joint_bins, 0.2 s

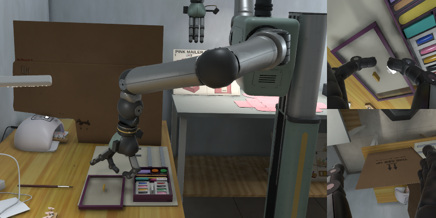R joints 9 135 43 139 -72 65 75, 279 -250 433, 0 0 -100, 0 100 0, 126, tips 0 -75 145, 23 74 147, 0 74 147, -23 74 147. L joints 85 60 -101 101 -66 -7 98, 529 331 43, 14 -8 -99, -84 51 -16, 16, tips 0 18 129, 23 -99 132, 0 -15 130, -23 -99 132. Torso joints 682. Base. Camera 385 1426 565, 1 -96 -27, -100 -2 3

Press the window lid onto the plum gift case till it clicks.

128 128 128 128 128 128 128 255 128 128 128 128 128 128 128 128 128 128 128 128 125 120 134 104 118 129 171 26 128 127 128 128 128 128 128 128 128 128 128 128 128 128 128 128
